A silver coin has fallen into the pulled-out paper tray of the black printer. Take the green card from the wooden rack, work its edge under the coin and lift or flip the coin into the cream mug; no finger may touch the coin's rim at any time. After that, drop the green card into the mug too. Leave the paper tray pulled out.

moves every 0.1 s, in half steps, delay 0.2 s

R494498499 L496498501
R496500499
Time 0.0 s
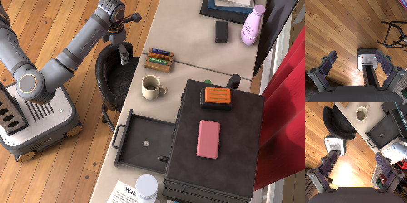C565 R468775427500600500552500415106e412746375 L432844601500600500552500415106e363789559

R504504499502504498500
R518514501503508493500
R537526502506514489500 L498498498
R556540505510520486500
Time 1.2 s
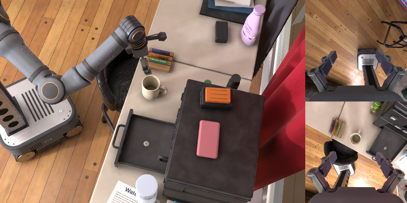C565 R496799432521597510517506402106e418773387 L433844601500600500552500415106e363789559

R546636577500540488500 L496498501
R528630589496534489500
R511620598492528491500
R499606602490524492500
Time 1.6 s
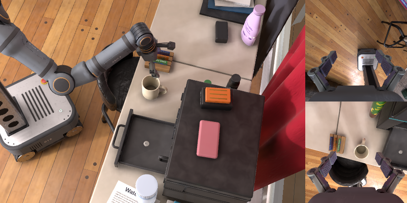C565 R507822443529596505492508401106e419791405 L433844601500600500552500415106e362790559

R490592603491518493500
R483576598491512493500
R477558589493508495500
R479542575493506495500
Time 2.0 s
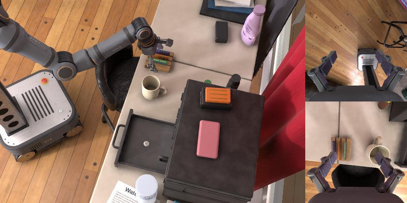C565 R507840459532595497479503402106e416802426 L433844601500600500552500415106e362790559

R482528558
R486516537
hold
R495500505500500498500
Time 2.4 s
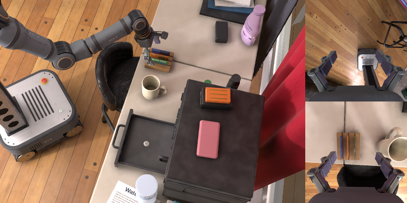C565 R504848472534594492476500403106e411806441 L432844601500600500552500415106e362790559

hold
hold
hold
hold
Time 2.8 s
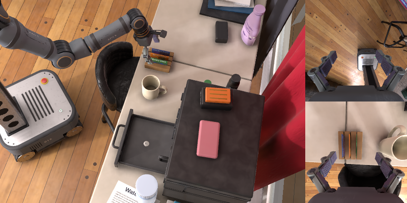C565 R504849473535593492476500403106e411806442 L432844601500600500552500415106e362790559

hold
R496496499
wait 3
R498498498500500500460
R500500498500500500460
R502502498500500500460
R502506498
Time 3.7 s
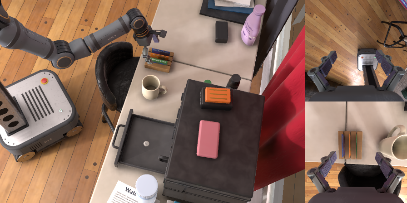C565 R503848473535593492476500403106e411806442 L432844601500600500552500415106e363790559

R502506498
R502508498
R502506498500500500460
R502506498500500500460
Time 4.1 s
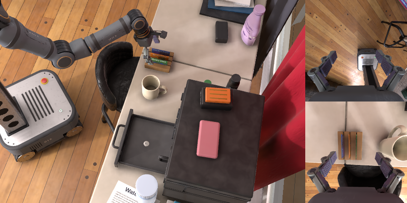C565 R504850473535593492476500403104e411806442 L433844601500600500552500415106e362790559

R502506498500500500460
R502508498500500500460
R502508498500500500460
R502508500500500500473
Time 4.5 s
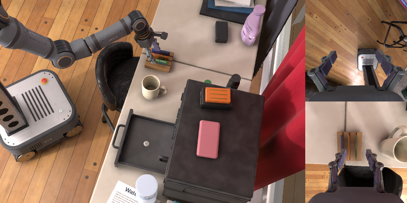C565 R505851472535593491476500403052e411806442 L433844601500600500552500415106e362790559

R502510498
R500516500
R500526498
R498532500
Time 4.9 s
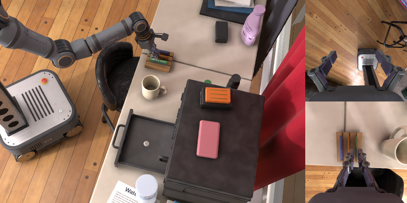C565 R505853472534594491476500403010e412805442 L432844601500600500552500415106e362790559

R498532498
R496524501
R496514501
hold
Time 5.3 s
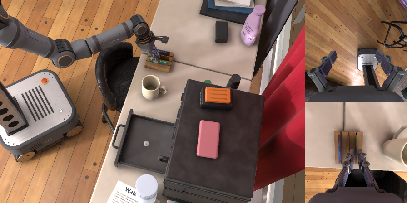C565 R506858472534594491476500403010e412805443 L433844601500600500552500415106e362790559

hold
hold
R498496498500500498490
hold
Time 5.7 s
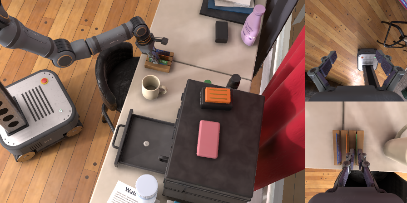C565 R505860472534594491476500403010e411805443 L432844601500600500552500415106e362790559

hold
R498498500500500500500
R498496500
R498490500
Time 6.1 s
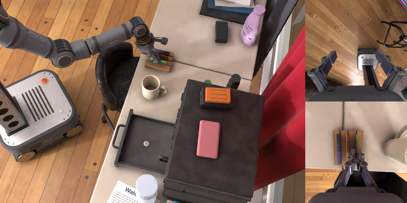C565 R505860472535593491476500403001e411806443 L432844601500600500552500415106e362790559

R498480498
R498462498
R497446496
R500432486500502502500
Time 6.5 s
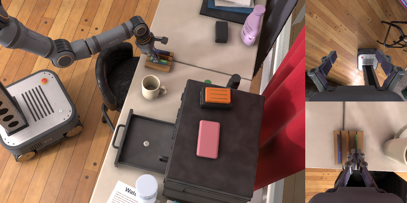C565 R505859472535593491476500403001e411806443 L433844601500600500552500415106e362790559

R500424467498502502500
R501420435497504505500
R500420407495506507500
R499422378491506508500
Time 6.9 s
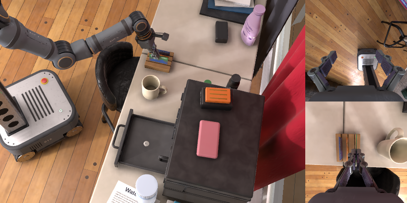C565 R506848469534594491475500403001e412805440 L432844601500600500552500415106e362790559

R496430363487506508500
R492444351483504507500
R488458348481504505500
R483480345476502504500
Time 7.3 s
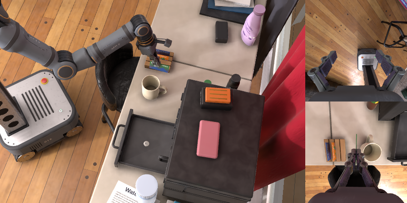C565 R506836449530594485473494404001e416802427 L433844601500600500552500415106e362790559

R479498343474500504500
R475516344472498505500
R471528345472498505500
R468536349472496505500
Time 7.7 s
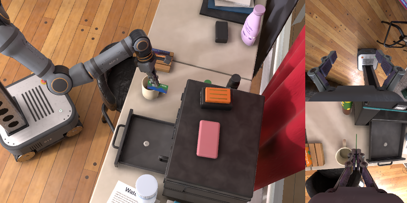C565 R503833423528592473472481406001e415797409 L433844601500600500552500415106e363789559

R466542354472496505500
R469546367474494504500
R472550387479494506500
R482552420485494505500
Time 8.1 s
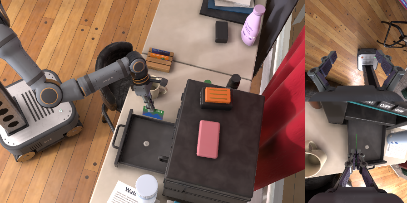C565 R499840398526588459475465410001e409790392 L433844601500600500552500415106e363789559

R491550451490496502500
R498542478
R499530494
R500514500498500500500
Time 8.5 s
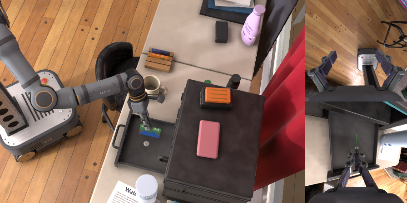C565 R496849384525584453479457412001e405788386 L432844601500600500552500415106e363789559

hold
hold
R496496501
hold
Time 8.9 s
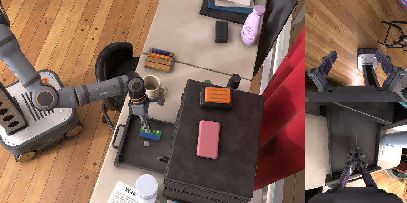C565 R497852384525584452479456413001e405791389 L433844601500600500552500415106e363789559

hold
R496502501
R496506501
R496510503
R496510503
R496510503
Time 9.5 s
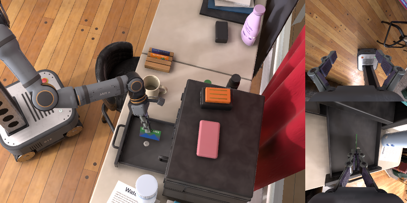C565 R497853384525584452479456413001e405791389 L433844601500600500552500415106e363789559

R496510501
R496512501
R496512503502500500500
R496510503
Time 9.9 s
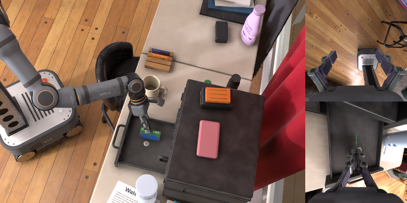C565 R497855384525584452479456413001e405793390 L433844601500600500552500415106e363789559

R496506503
R496506501
R496506501
R496506499
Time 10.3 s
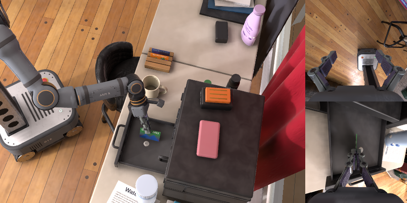C565 R497857385525584452479457412001e405794391 L433844601500600500552500415106e363789559

R496496501
hold
R498496498
hold
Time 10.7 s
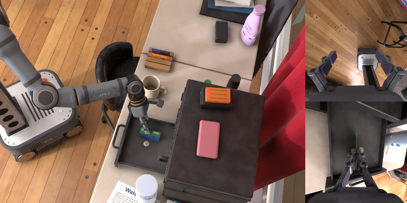C565 R496858385525584452479457412001e404794392 L432844601500600500552500415106e363789559

hold
hold
R494496491
R492496479
R488496466
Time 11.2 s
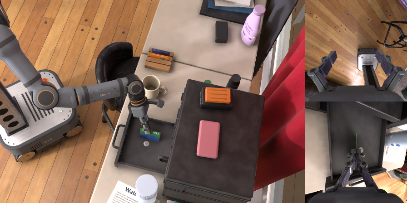C565 R497858384525584452479457412001e404794392 L433844601500600500552500415106e363789559

R487498458
R485498452
R485496450
R485496450
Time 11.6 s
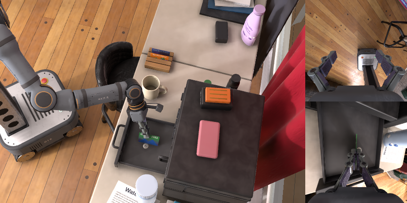C565 R495858379525584452479457412001e403792388 L433844601500600500552500415106e363789559

R485496450
R483496450
R485496450
R485496450
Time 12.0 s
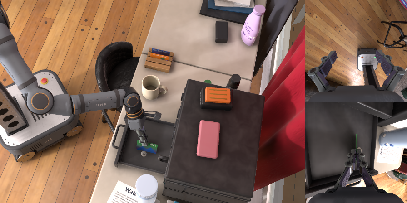C565 R493858370525584452479457412001e402786383 L433844601500600500552500415106e363789559

R485496452
R487496462
R489498473
R494496487
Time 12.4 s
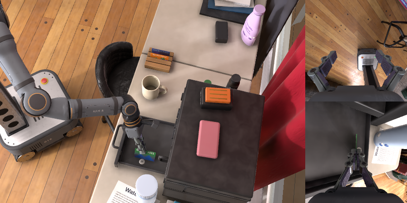C565 R491858362525584452479457412001e401781378 L433844601500600500552500415106e363789559

hold
hold
hold
hold
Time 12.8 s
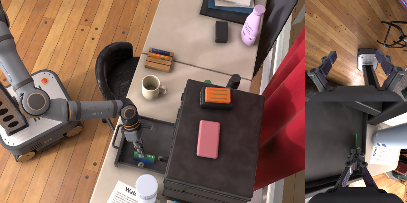C565 R491858359525584452479457412001e401779377 L433844601500600500552500415106e363789559

hold
R494496501
hold
hold
hold
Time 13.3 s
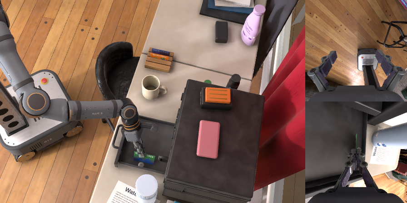C565 R491858359525584452479457412001e401779377 L433844601500600500552500415106e363789559

R495496497
R497496494498500500500
R495496495494500501500
R496494499486500502500
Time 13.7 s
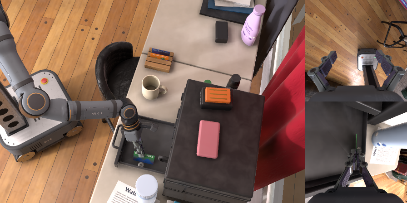C565 R490858359525584453479457412001e401778377 L433844601500600500552500415106e363789559

R496494503474500504500
R499496508463500509500
R500498510455502510500
R498500511451502511500
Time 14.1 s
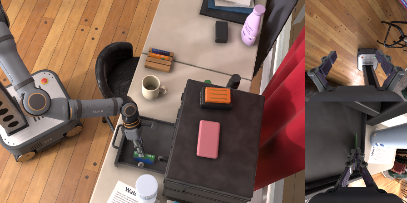C565 R491858360524581446480450416001e401781378 L432844601500600500552500415106e363789559

R497502509451500511500
R497504505451500511500
R496506503453500510500
R496508501453500510500
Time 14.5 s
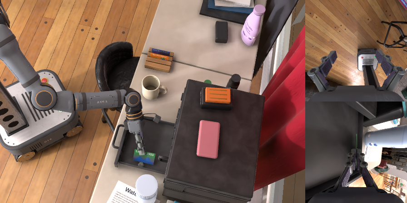C565 R491858362519565427484429432001e403794390 L433844601500600500552500414106e363789559

R496510501453500512500
R496512501455500512500
R499508504469500507500
R497510505
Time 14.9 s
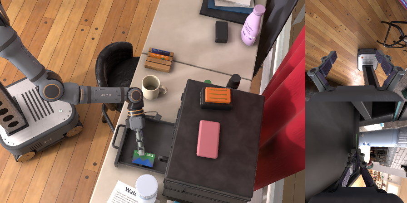C565 R491859361515545412488412454001e406802404 L433844601500600500552500414106e363789559

R496512503498498500500
R494514499508498499500
R495512495514500498500
R495508495513500496500
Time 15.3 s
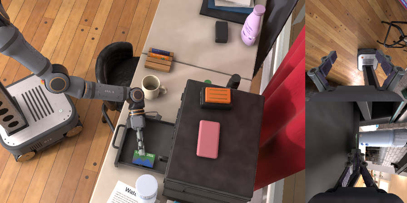C565 R491862362515536408491408462001e410803413 L432844601500600500552500415106e363789559

R497504494510500496500
R495502493
R497498492502500500500
hold
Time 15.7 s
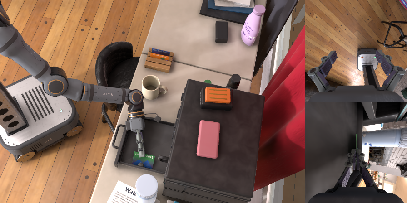C565 R491864361515542411489411456001e409803411 L433844601500600500552500415106e363789559

R498492500498500500500
R496490503496500501500
R497486505490500502500
R496484503486500502500
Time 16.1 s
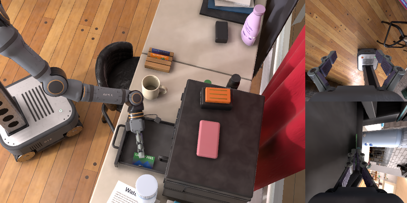C565 R491864360515542411489411456001e409803410 L433844601500600500552500415106e363789559

R496482501482500503500
R496482501479500506500
R496478503475500506500
R497472505473500507500
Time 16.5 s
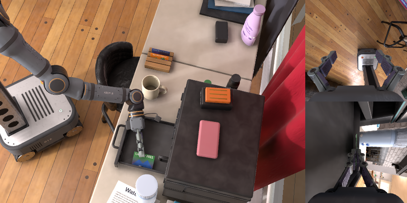C565 R491862361515535408491408463001e410803412 L433844601500600500552500415106e363789559

R497464507474500504500
R500460510478500504500
R500462512482500503500
R498468511486500502500
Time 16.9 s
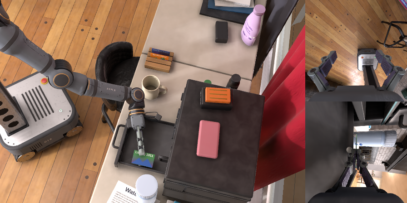C565 R491858361514522403494403477001e413802418 L433844601500600500552500414106e363789559

R497478509
R497488505496500501500
R496494501
R496496501
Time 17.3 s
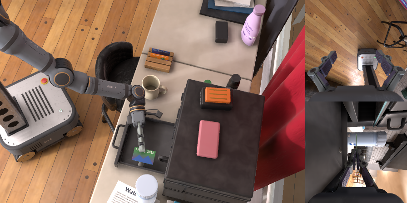C565 R491853363513515402496401484001e414802419 L433844601500600500552500415106e363789559

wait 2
R496494499506500499500
R496494499511500496500
R496496499519500495500
R494496499527500493500
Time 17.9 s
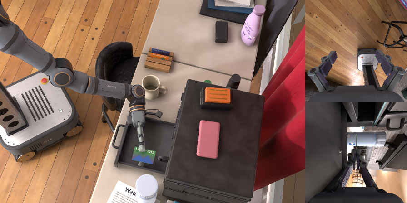C565 R491853363513515402496401484001e414802419 L433844601500600500552500415106e363789559

R496496499535500492500
R496494499541500491500
R496494499543500490500
R496494501543500490500
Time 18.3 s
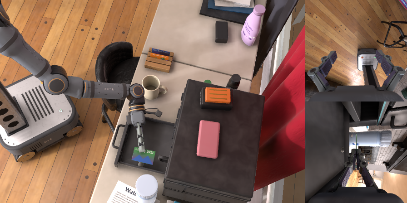C565 R491853363514529405493405470001e408803411 L433844601500600500552500415106e363789559

R496496501543500488500
R496494501545500488500
R498494498545500490500
R498494498545500490500
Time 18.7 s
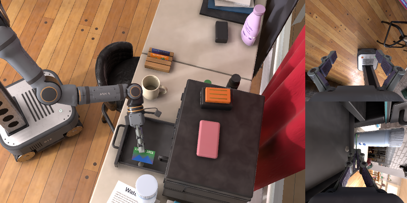C565 R491853363517550415488416448001e404800399 L433844601500600500552500415106e363789559

R498494498545502490500
R498494500543502490500
R496492501541500491500
R496492501539500491500
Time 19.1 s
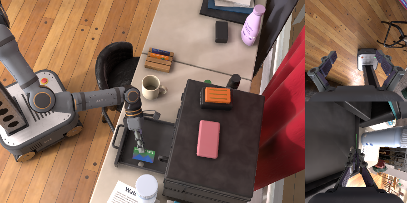C565 R491852363520569430483432428001e402790386 L433844601500600500552500415106e363789559

R496494503531500493500
R496494501523500494500
R498494500514500498500
hold
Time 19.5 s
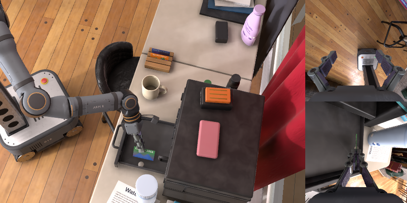C565 R491852363524581447480451415001e402777376 L432844601500600500552500415106e363789559

hold
hold
hold
R496500501
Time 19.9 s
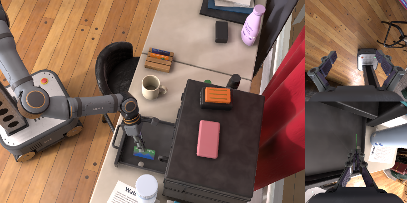C565 R491852363525584452480456412001e403772374 L433844601500600500552500415106e363789559

R496504501
R496508499
R498510498
R497510496
R498510498
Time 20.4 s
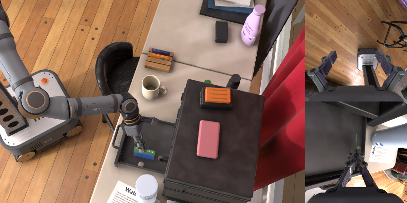C565 R491853363525584452480456412001e402774375 L432844601500600500552500415106e363789559

R498510498500502498500
R498510498
R498512498
R498508498
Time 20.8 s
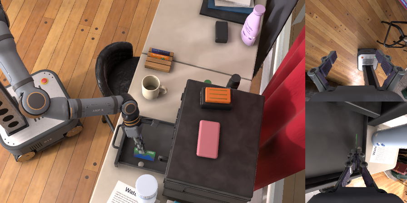C565 R491855362525584452479456412001e402778377 L433844601500600500552500415106e363789559

R498506498
R496506501
R496506501
R496506501
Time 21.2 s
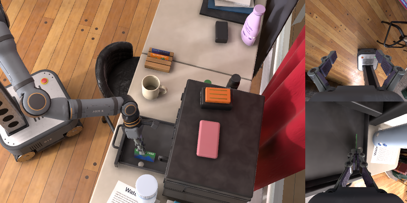C565 R491857362525584452479457413001e401780378 L433844601500600500552500415106e363789559

R496504501
R496496501
hold
hold
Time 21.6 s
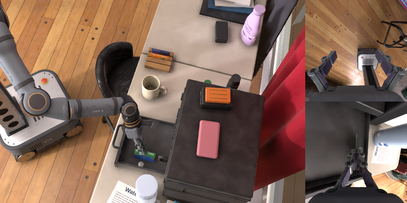C565 R491858362525584452479456413001e401781378 L432844601500600500552500415106e363789559

hold
hold
hold
R497496492
R495496485
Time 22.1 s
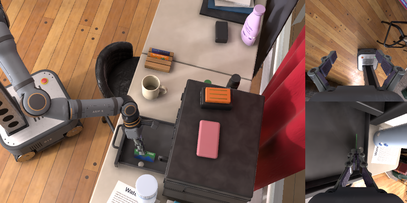C565 R491858362525584452479456413001e401780378 L433844601500600500552500415106e363789559

R493496481
R493496483
hold
hold
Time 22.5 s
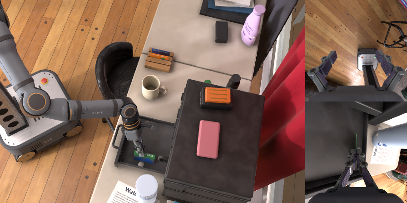C565 R491858360525584452479456413001e401780377 L433844601500600500552500415106e363789559

R496498499498500500500
hold
hold
hold
